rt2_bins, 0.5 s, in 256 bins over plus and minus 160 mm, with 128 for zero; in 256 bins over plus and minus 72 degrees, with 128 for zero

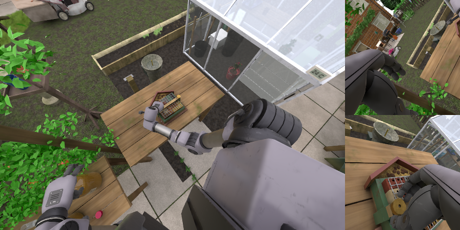R 474 -302 120, -1 0 -100, 31 -95 -1, 36, tips 15 21 124, 23 72 125, 5 72 126, -11 40 66, -27 38 59. L 480 201 422, 34 -2 -94, -63 74 -24, 72, tips 15 -4 124, 24 -90 126, 5 -90 125, -11 -40 66, -27 -38 59. Base. Head -60 69. Camera 188 -48 954, 18 -31 -93, -87 -50 0

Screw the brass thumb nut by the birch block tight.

0 128 127 128 128 129 226 161 128 128 128 128 128 128 128 128 128 128 128 128 128 128 128 128 128 128 128 128 128 65 128 128 128 128 128 128 128 128 128 128 128 128 128 128 128 128 128 128 128 128
